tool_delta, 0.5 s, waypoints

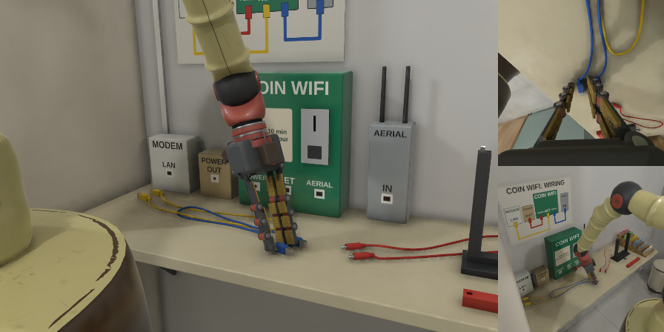R 40 324 732, 23 94 -25, 76 -1 65, 29. Camera 350, -1 25 97, 100 3 0

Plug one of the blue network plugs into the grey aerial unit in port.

R501500502500500500471
